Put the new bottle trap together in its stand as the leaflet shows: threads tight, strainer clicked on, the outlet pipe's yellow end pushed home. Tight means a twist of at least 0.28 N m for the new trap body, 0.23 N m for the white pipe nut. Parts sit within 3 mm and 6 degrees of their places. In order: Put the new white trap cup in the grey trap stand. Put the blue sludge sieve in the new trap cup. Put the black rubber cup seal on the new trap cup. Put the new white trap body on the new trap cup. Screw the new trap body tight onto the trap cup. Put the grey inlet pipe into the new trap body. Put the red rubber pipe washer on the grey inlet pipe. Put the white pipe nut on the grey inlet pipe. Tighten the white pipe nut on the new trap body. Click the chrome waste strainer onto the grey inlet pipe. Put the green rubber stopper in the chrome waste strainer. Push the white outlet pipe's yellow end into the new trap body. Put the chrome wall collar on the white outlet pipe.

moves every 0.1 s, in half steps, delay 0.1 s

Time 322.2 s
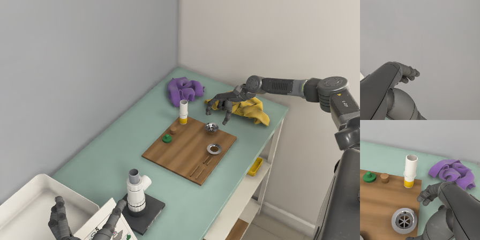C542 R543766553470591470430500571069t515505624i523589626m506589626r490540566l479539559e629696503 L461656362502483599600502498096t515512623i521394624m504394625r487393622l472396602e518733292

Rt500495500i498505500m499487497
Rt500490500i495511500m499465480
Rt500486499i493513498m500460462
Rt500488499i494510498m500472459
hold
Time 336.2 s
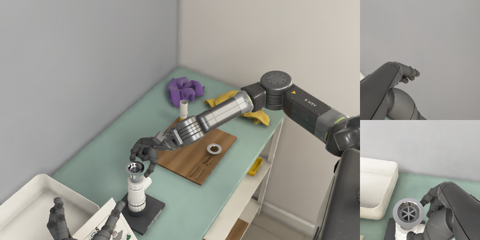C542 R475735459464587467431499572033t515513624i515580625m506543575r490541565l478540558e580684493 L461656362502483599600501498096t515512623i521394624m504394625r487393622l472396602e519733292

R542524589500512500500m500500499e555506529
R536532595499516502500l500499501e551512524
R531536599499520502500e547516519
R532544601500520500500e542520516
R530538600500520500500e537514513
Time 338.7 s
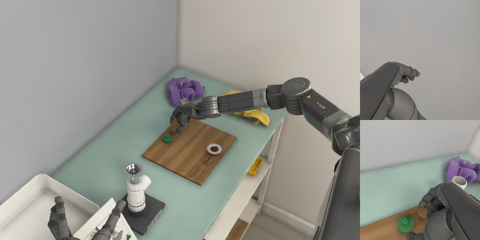C542 R499766538452587487474501597033t515513624i515580625m506543574r490540566l478539560e600696500 L461656362502483599600502498096t515512623i521394624m504394625r487393622l472396602e519733292

R499496497
hold
hold
R501500498t500501500i500499500
R499502497t500507500i500494500
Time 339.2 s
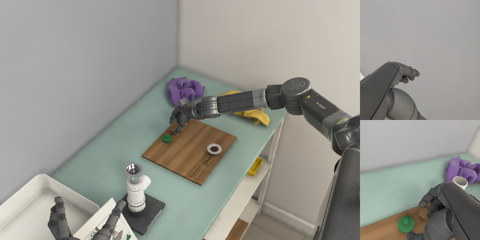C542 R499766538452587487474501597033t515513624i515579625m506543574r490540566l478539560e599696499 L461656362502483599600502498096t515512623i521394624m504394625r487393622l472396602e519733292

R497506498t500512500i500488500
R495508497t500503500i500497500
R495512497502500501500t501512498i501488498m500500498r500500498l500501498
R492514498t500502500i500497500m500501500r500500501l501500500
R489518498t500502501i500497501r500500501
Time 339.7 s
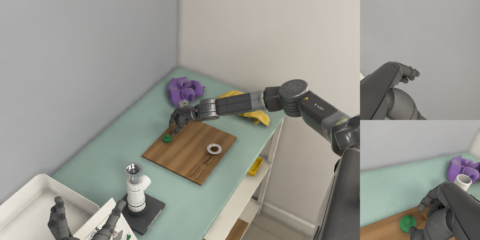C542 R497769537452587487474500597013t515526624i516567624m506543573r490540565l479539559e597698498 L461656362502483599600502498096t515512623i521394624m504394625r487393622l472396602e519733292

R486522496t500504500i500496500r500500501
R486528496t501518495i502483495m500500498r500500497l500500498
R485528498t499500500i500501500m500500501r500501500l499500500
R488520497t500494501r500500501l500500501
R492512498
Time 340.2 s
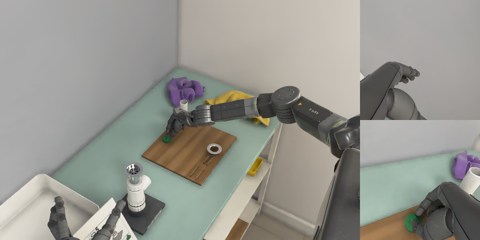C542 R493776537452587487474500597010t515530624i516565625m506544574r490540566l478539559e591702495 L461656362502483599600501498096t515512623i521394624m504394625r487393622l472396602e519733292

R498506499t500496501i499503501
hold
hold
hold
Rt500505500i500496500
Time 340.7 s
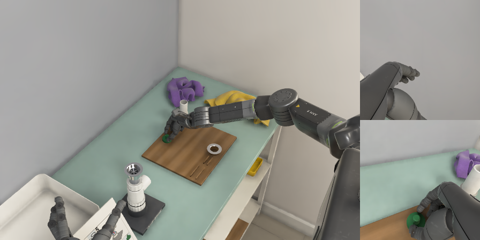C542 R493777537452587487474500597015t515525625i515568626m506544575r490540566l479539560e590703494 L461656362502483599600502498096t515512623i521394624m504394625r487393622l472396602e519733292

Rt500507500i500494500
Rt500507500i500493500
Rt500506500i500493500
Rt500505500i501493500
Rt500503500i501493500
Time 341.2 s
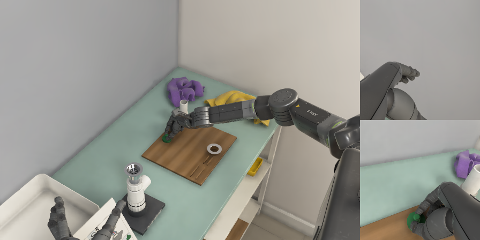C542 R493777537452587487474500597003t515533625i515560626m506544575r490540566l479539560e590703494 L461656362502483599600502498096t515512623i521394624m504394625r487393622l472396602e519733292

Rt501504498i501495498m500500499r500500499l500500499
Rt501509497i502491496m500500497r500500498l500500498
Rt501514495i502488495r500500497l501500497
Rt501513496m500500497r500500497
Rm500500497r500500497l501501497
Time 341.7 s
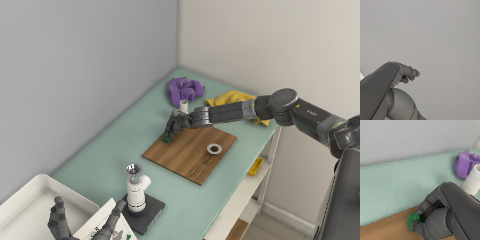C542 R493777537452587487474500597001t515534624i516558626m506544571r490540563l479539557e590703494 L461656362502483599600501498096t515512623i521394624m504394625r487393622l472396602e519733292

Rm500500497r500500497
Rm500500497r500500497l500500498
Rt502512496m500500497r500500497l500500498
R501494498
R501486498m500500497r500501497l500501498
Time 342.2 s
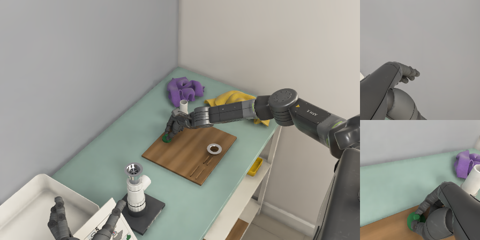C542 R493777537452587487474500597001t515534624i516558626m506544567r491540559l479540554e590703494 L461656362502483599600502498096t515512623i521394624m504394625r487393622l472396602e519733292

R500472496
R500458493m500500497l500501498
R496444479r499501499e514466516
R492434463500498500500
R487428441500496500500
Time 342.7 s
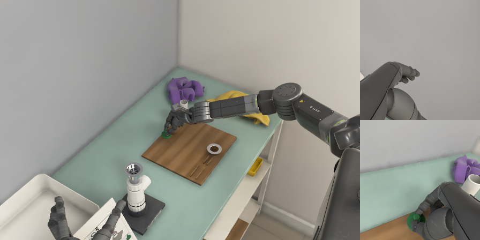C542 R492764532452587487474499596001t515535624i516558626m506544564r490541557l478541551e594697497 L461656362502483599600502498096t515512623i521394624m504394625r487393622l472396602e519733292

R480426425500494500500m500501499r500502499l500501500
R477426414500494500500
R476428408498494499500e496468502
R475432406498494499500e487468499
R474436405500494500500e482472496
